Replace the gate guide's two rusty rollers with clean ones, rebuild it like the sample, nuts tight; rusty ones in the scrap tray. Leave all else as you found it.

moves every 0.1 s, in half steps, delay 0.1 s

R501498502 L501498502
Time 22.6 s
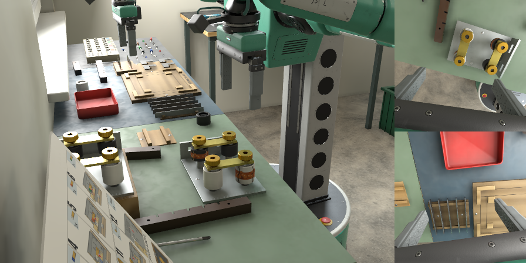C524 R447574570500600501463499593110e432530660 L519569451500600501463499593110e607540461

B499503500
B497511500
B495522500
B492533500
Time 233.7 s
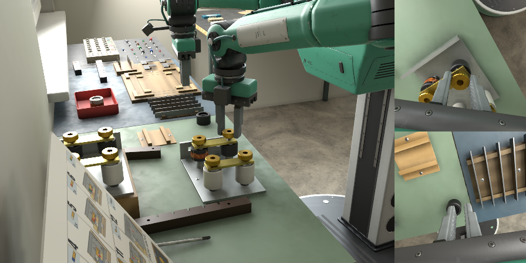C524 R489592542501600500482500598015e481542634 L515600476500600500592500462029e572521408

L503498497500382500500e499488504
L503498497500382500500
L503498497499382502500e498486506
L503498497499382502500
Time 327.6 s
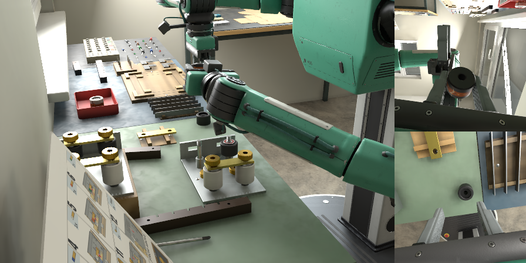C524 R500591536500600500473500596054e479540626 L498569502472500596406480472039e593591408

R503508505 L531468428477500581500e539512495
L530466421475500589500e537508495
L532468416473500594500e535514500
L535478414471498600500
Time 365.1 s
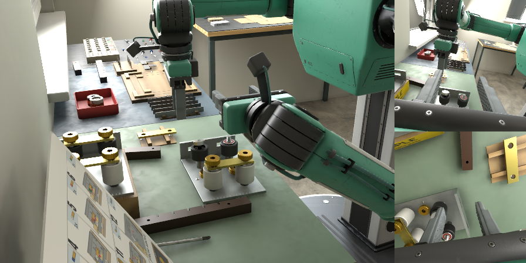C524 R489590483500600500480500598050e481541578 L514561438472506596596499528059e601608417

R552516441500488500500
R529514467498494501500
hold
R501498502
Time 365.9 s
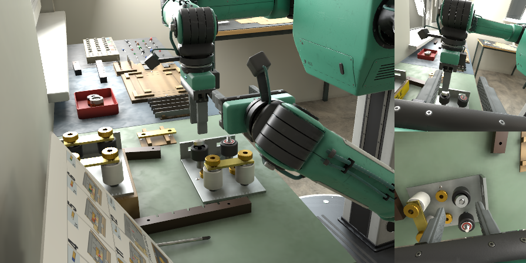C524 R497593472500600500473500596050e487543564 L514561438472506596596499528059e601608417

R500498506e499496502
Re500496500
hold
hold
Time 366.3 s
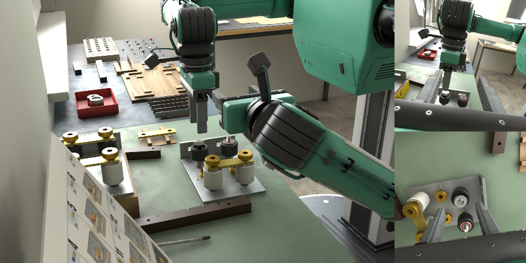C524 R497593472500600500473500596050e487542565 L514561438472506596596499528059e601608417

R498512512485498495487
R496526520469498491500
R496530511464500489500
R502526494467502490500
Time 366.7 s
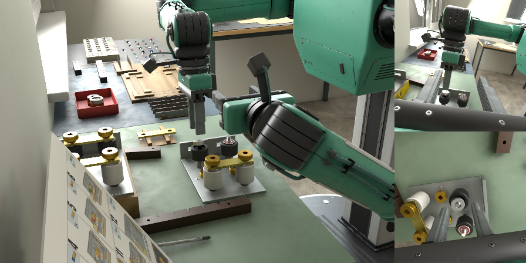C524 R497597475504599485473515595037e483547573 L514561438472506596596499528059e601608417

R505524489481500494500
R504520493
R501512496
R502506501
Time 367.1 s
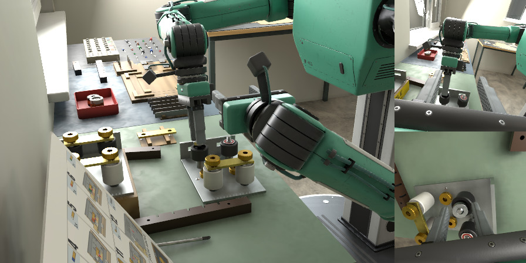C524 R497602472508596474474527593037e482555579 L514561438472506596596499528059e601608417

R501502502
hold
hold
hold
R501498502500500500463
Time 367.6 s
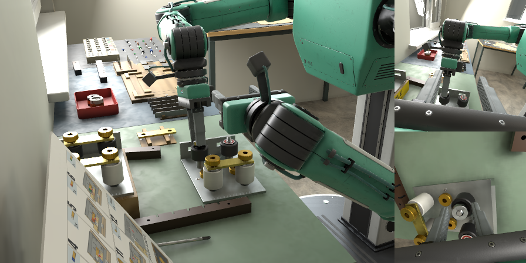C524 R497603472508596474474527593037e482556579 L514561438472506596596499528059e601608417

hold
hold
hold
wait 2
R501498504508500502500
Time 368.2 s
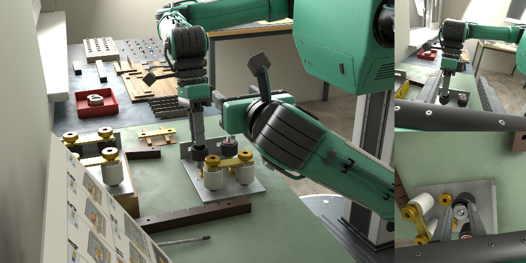C524 R497603472508596474474527593025e482556578 L514561438472506596596499528059e601608417

R501498504519500506500e509472463
R501496504525500508500
R501490502519500506500
R501482502510500503500
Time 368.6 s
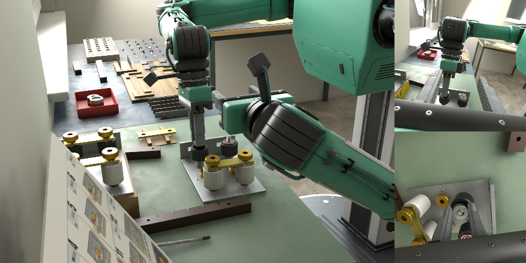C524 R497603472504599485473515595025e484551572 L514561438472506596596499528059e601608417

R501470502499500502500
R501450502486500498500
R501428502467500492500
R503438503467500490500
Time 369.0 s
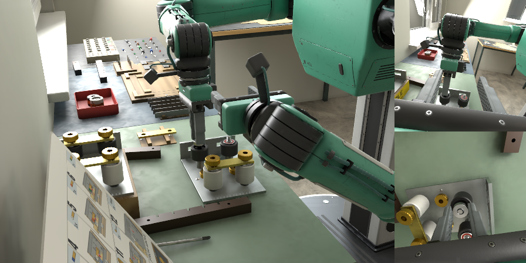C524 R497599472504599486473514595011e484549572 L514561438472506596596499528059e601608417

R499478504485500495500
hold
R502502501
hold
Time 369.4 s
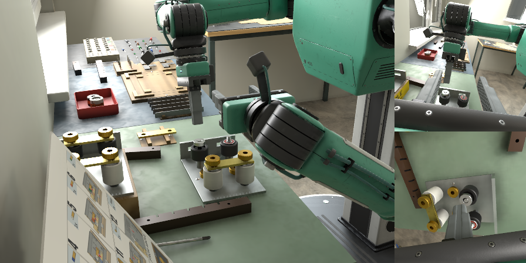C524 R497591472507596472474529592000e481550579 L514561438472506596596499528059e601608417

R501498504500500500537
R501500502504500501500
R504504501508500502500
R504512501518500503500
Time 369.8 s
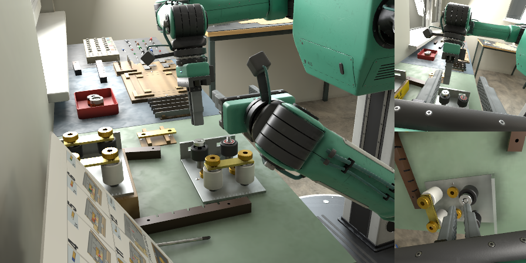C524 R497592472507596473474528592023e481550578 L514561438472506596596499528059e601608417

R501522502531500507500
R501528502533500510500
R503532503527500508500
R501532504517500505500
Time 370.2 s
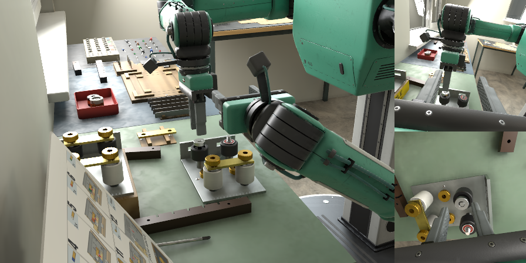C524 R497596472503600492473508596037e485547569 L514561438472506596596499528059e601608417

R501528504
R501520504
R501512502
hold
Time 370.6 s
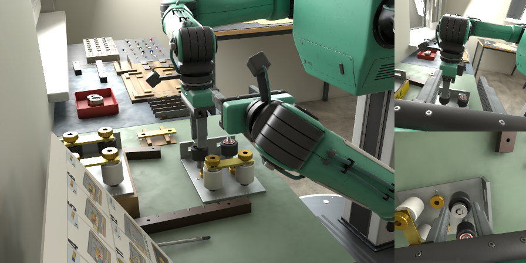C524 R497603473501600500473500596037e486549565 L514561438472506596596499528059e601608417

hold
hold
R499498502499500502463
hold
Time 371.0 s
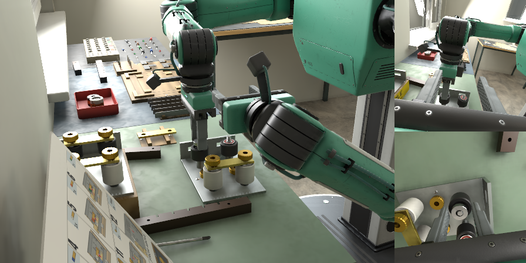C524 R497604472500600500473500596037e487549565 L514561438472506596596499528059e601608417

hold
L501498502
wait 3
R501496502510500503500
R501496502518500503500
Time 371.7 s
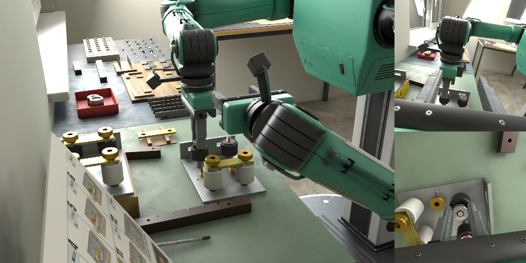C524 R497604472500600500473500596025e487549565 L514561438472506596596499528059e601608417

R501494502521500506500
R501494502519500506500
R501494502511500504500
hold
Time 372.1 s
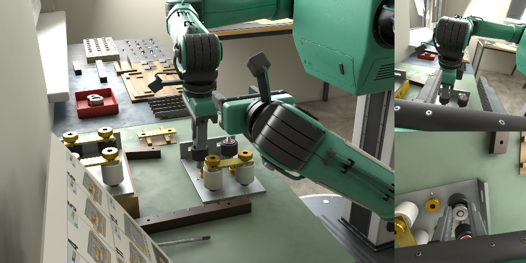C524 R497604472496599515473484595025e490547557 L514561438472506596596499528059e601608417

hold
R501492502508500502500e510488480
R501492504515500505500
R501492504511500504500
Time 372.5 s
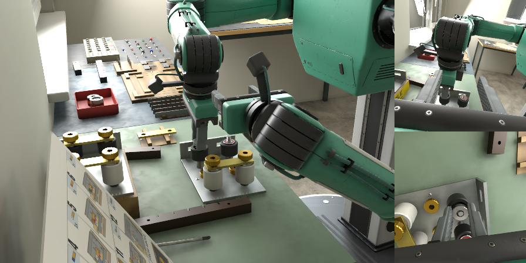C524 R497604473495598519473480594025e492545555 L514561438472506596596499528059e601608417

hold
hold
R501492502508500502500
R501492504513500504500
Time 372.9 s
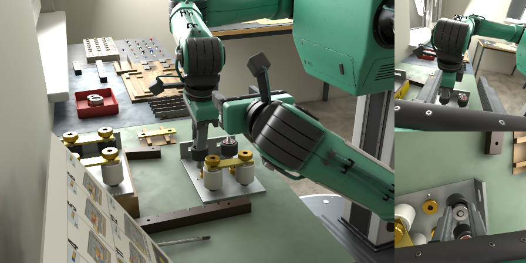C524 R497603473494597523474476593025e493545553 L514561438472506596596499528059e601608417

hold
hold
hold
R501492502494500498500
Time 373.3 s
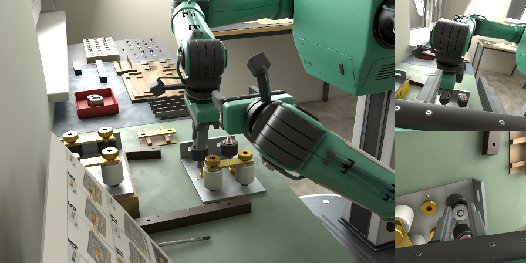C524 R497603473493596527474472592025e495544551 L514561438472506596596499528059e601608417

R501490502487500496500
R501490502488500498500
hold
hold
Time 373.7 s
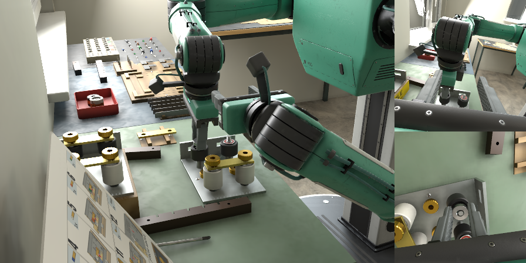C524 R497603473494598520473479594025e492545554 L514561438472506596596499528059e601608417

R501488502500500500500
R501486502
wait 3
R501484502
R501482502
hold
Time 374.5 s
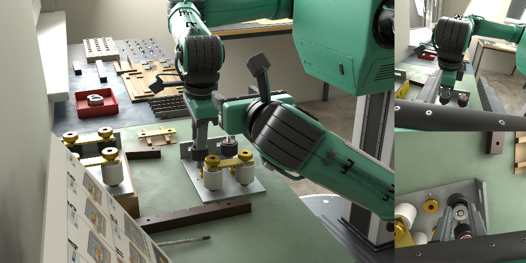C524 R497603473494598520473479594025e492545554 L514561437472506596596499528059e601608417

hold
hold
R501482502
R501480502
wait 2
